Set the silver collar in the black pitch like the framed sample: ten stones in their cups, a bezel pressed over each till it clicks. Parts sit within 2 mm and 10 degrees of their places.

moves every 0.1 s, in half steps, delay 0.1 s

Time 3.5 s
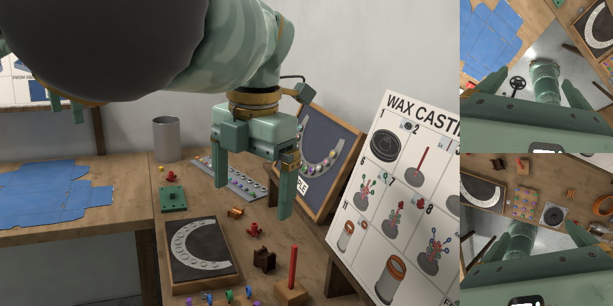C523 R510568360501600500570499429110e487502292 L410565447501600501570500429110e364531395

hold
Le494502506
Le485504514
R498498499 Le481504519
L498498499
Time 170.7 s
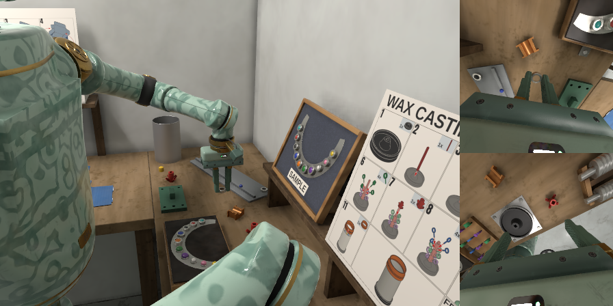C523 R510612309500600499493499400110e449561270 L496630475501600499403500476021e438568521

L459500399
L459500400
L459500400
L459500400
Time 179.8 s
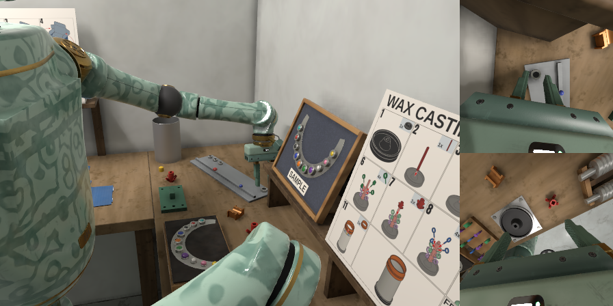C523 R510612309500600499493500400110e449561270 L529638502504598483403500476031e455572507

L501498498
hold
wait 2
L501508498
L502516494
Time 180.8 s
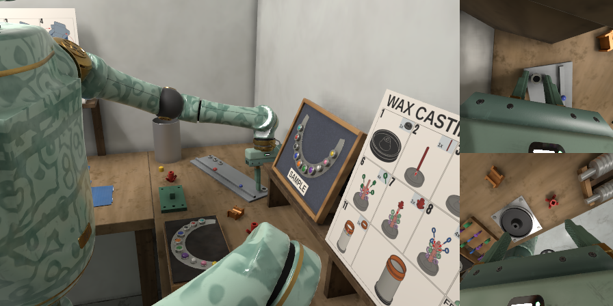C523 R510612309500600499493500400110e449561270 L530642501504598483403500476031e456574505

hold
hold
L499500502500500500469
hold
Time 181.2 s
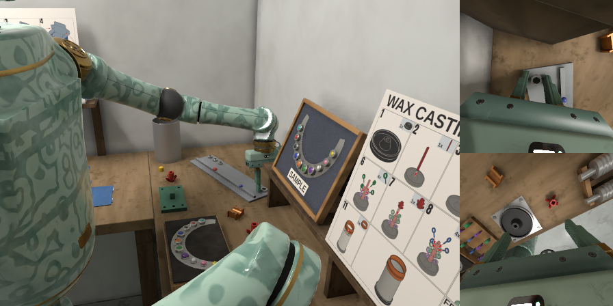C523 R510612309500600499493500400110e449561270 L530642501504598483403500476031e457574504

L498498499
hold
hold
L500494500
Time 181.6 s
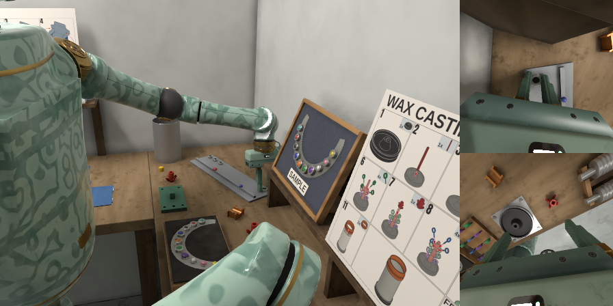C523 R510612309500600499493500400110e449561270 L530642501504598483403500476021e457574504

L500486500
L499472504
L498462508
L498472508
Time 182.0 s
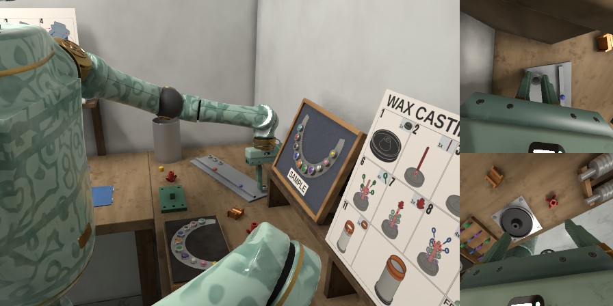C523 R510612309500600499493500400110e449561270 L530639501504598483403500476021e456573506

hold
hold
hold
L488478492
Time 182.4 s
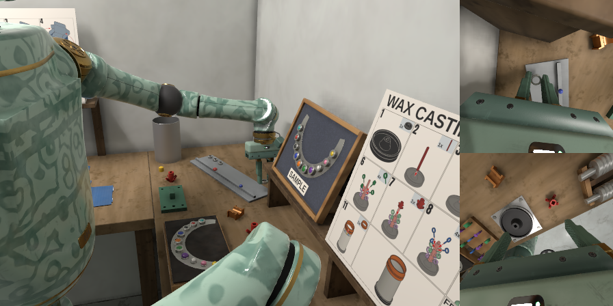C523 R510612309500600499493500400110e449561270 L530636502504598483403500476021e456572507

L474456483
L450450471
L430456456
L417468444
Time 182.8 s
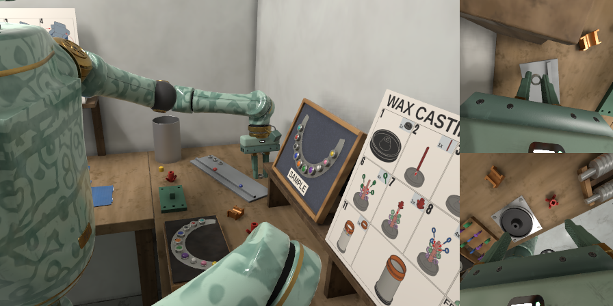C523 R510612309500600500493500400110e449561270 L524629498505598483403501476021e449569513

L414478434
L416488429
L420496424
L425500419
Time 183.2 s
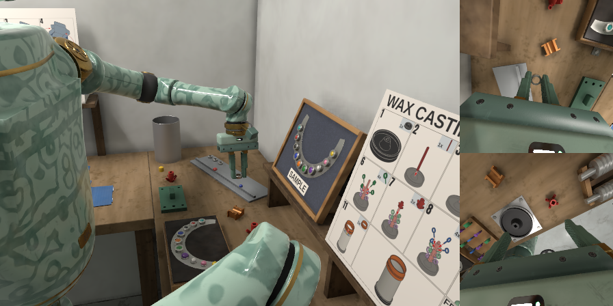C523 R510612309500600500493500400110e449561270 L507623484505598483403501476021e437565522

L429500414
L435500410
L442500406
L448500401
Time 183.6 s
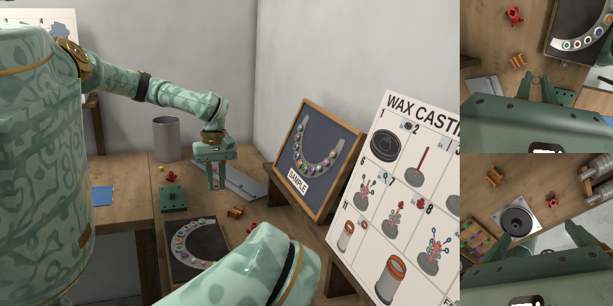C523 R510612309500600499493500400110e450561270 L491623466505598483403500476021e434566523

L455500399
L462498397
L469500395
L476502393
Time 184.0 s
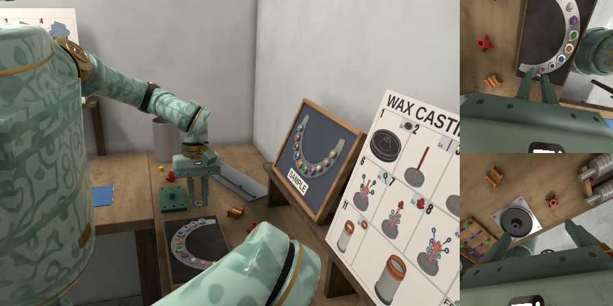C523 R510612309500600499493499400110e450561270 L482623444504598483403500476021e442573516

L479508395
L485518403
L492528413
L494532441
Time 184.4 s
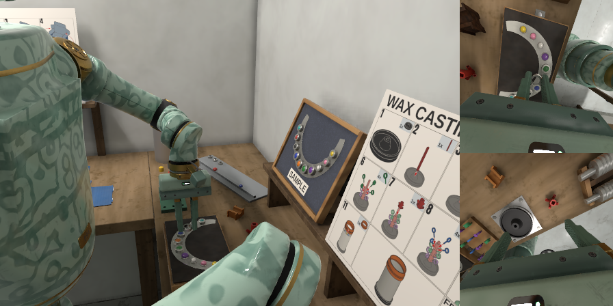C523 R510612309500600499493499400110e450561270 L478626421504598483403500476021e455582499

L497532470e495530469
L497520489e490520486
hold
hold
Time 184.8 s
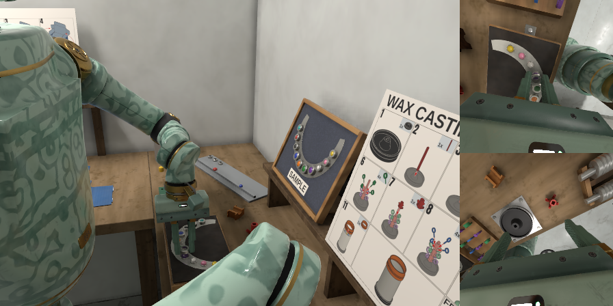C523 R510612309500600499493499400110e450561270 L477632412504598483403500476021e456588491

hold
hold
L500504500
L500510500
L500512500
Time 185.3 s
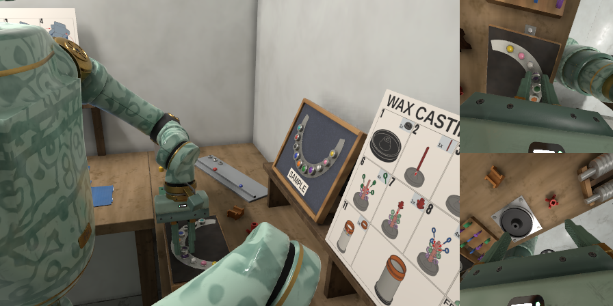C523 R510612309500600499493500400110e449561270 L477632412504598482403500476021e456588491

L500510500
L499506502
L499502504
L497500503
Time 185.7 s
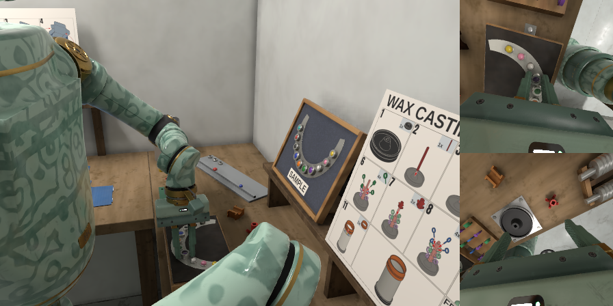C523 R510612309500600500493500400110e449561270 L477635412504598482403500476021e455589491

L496500499
L497500497
L499500496
L503500497
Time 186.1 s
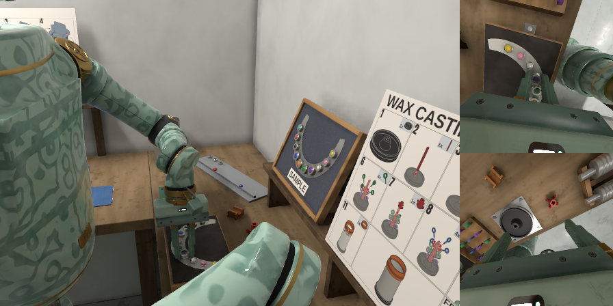C523 R510612309500600499493500400110e449561270 L477635412504598482403500476021e455589491

L504500499
L503500503
L501500504
L500500506
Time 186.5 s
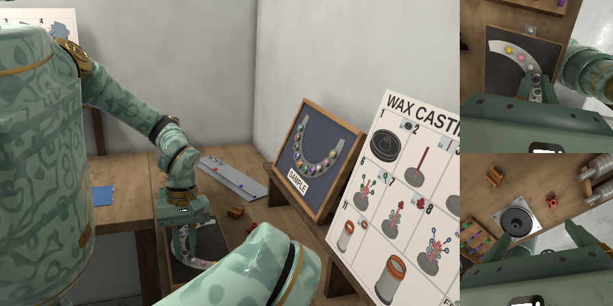C523 R510612309500600500493500400110e449561270 L477635412504598482403499476021e455589491

L498500506
L499502504
L499504502
hold
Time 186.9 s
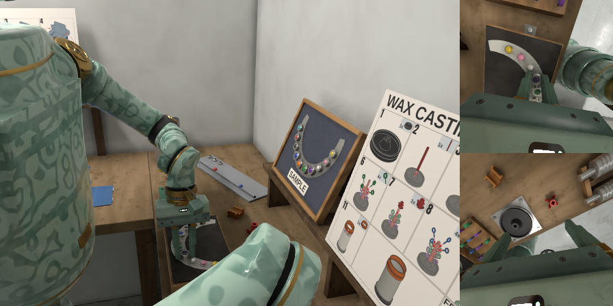C523 R510612309500600500493500400110e449561270 L477635412504598482403500476021e454589491

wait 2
L499504502
L500508500
L500510500
L500514500
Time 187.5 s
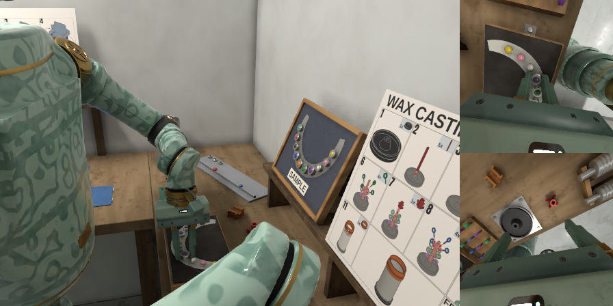C523 R510612309500600499493500400110e449561270 L477635412504598482403500476021e454590491

hold
hold
L499504502
L500496500
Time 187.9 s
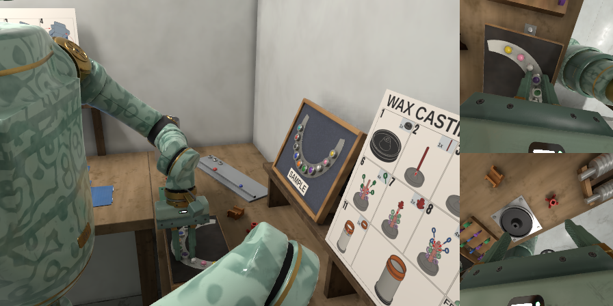C523 R510612309500600500493500400110e449561270 L477635412505598482403500476021e455590491

hold
hold
L499498502
hold
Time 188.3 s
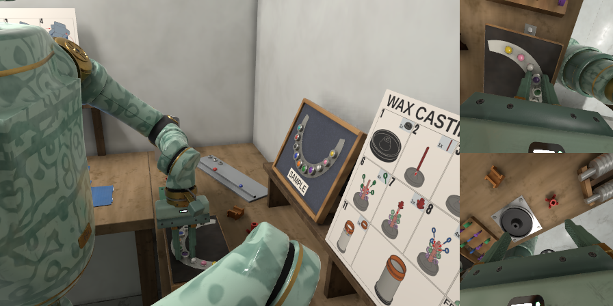C523 R510612309500600500493500400110e450561270 L477635412504598482403500476021e455589491

L500498500
L500494500
L500488500
L500488500
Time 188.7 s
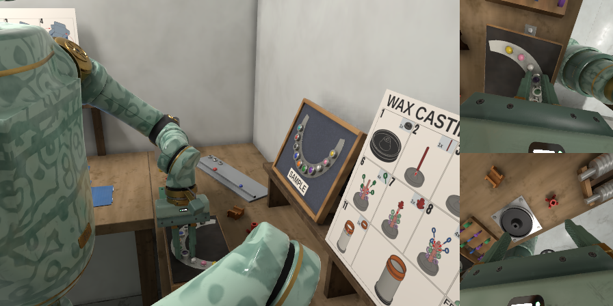C523 R510612309500600499493500400110e449561270 L477634412504598482403500476021e455589491

L500490500
L498492499
hold
hold
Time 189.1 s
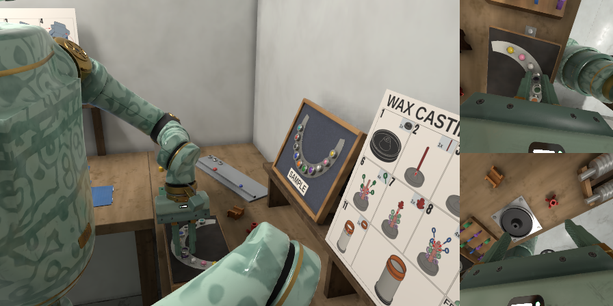C523 R510612309500600499493500400110e449561270 L477632412504598482403500476021e456588491

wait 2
L499504502
L499508502
L500510500
L498510499
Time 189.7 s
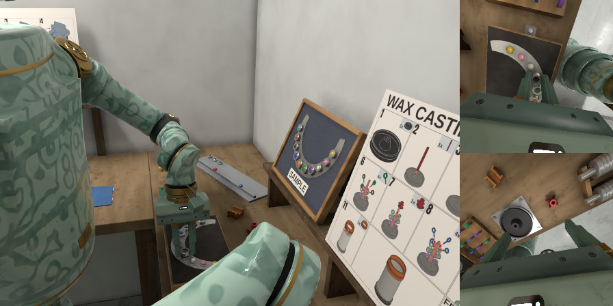C523 R510612309500600500493500400110e449561270 L477633412504598482403500476021e456588491

L498508499
L499506502
L499506502
L500506500
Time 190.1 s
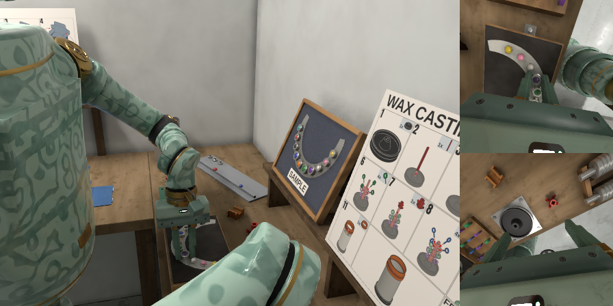C523 R510612309500600500493500400110e449561270 L477635412504598482403500476021e455589491

hold
hold
hold
L500502500500500500510
L500498500502500501506
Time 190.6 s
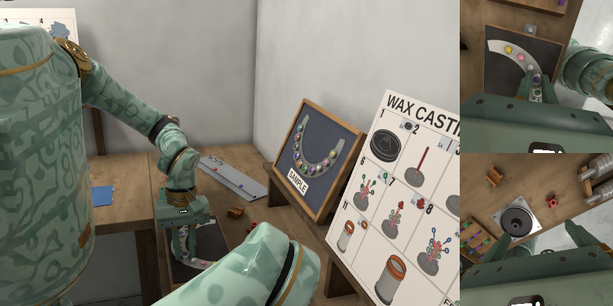C523 R510612309500600499493500400110e449561270 L477635412504598482403500476022e455589491

L499490502508500502500
L499482504512500502500
L499486504514500502500
L497494501513500504487
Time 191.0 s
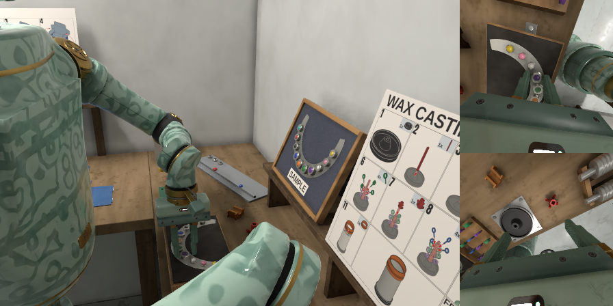C523 R510612309500600499493500400110e450561270 L477633412503599489403500476027e458588489

L498498499513500504500
L500500500514500502500e518494476
L500506500
L500512500504500501500
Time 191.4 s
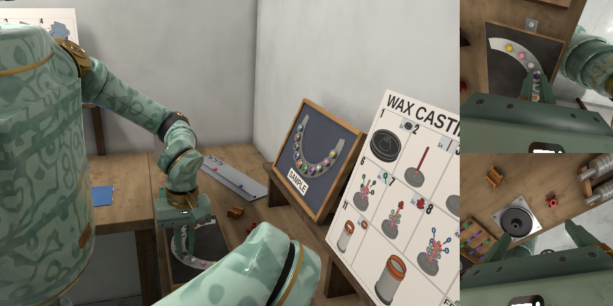C523 R510612309500600499493499400110e449561270 L477633412501600498403500476014e463585485

L497516501
L497520501
L497520501
L499518502
L499508502
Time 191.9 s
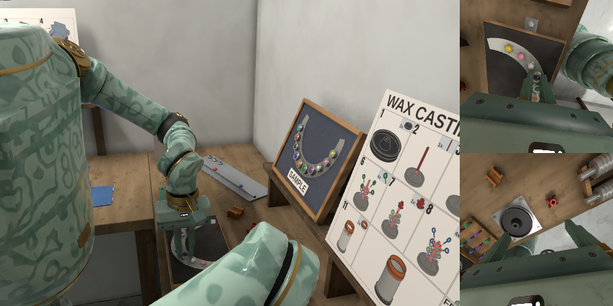C523 R510612309500600499493500400110e449561270 L477634412501600499403500476014e463586484

L499498502
L499494502
L498496499498500499513
L498498499
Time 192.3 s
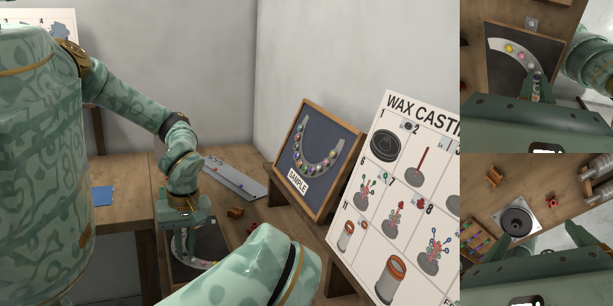C523 R510613309500600500493500400110e450561270 L477634413500600500403500476014e463585484

hold
hold
hold
L500506500
L500512500
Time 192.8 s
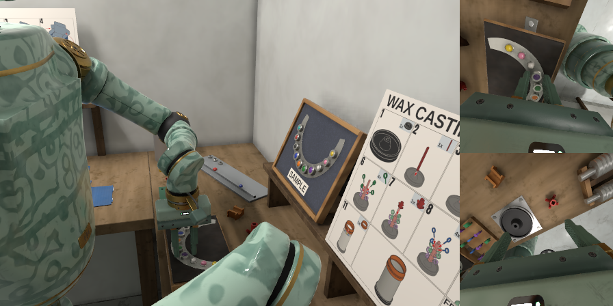C523 R510612309500600499493500400110e449561270 L477633413500600499403500476027e463585484

L498510499
hold
hold
L500498500500500500473
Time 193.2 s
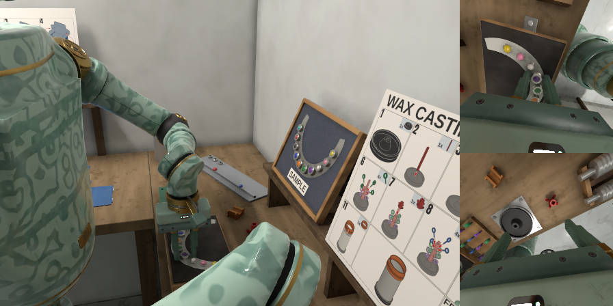C523 R510612309500600499493500400110e449561270 L477635412500600499403500476027e462586484

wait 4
L500498500
L500496500
L500494500
hold
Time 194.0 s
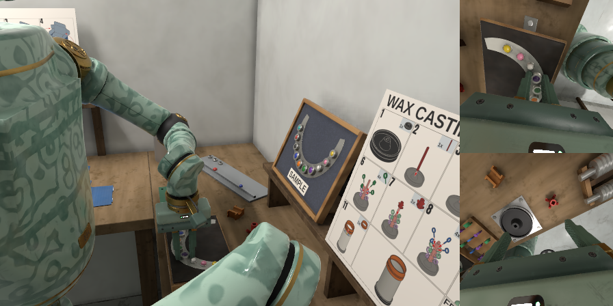C523 R510612309500600500493500400110e449561270 L477635412500600499403500476021e462586484

hold
L500494500500500500510
L500494500500500500506
hold
hold
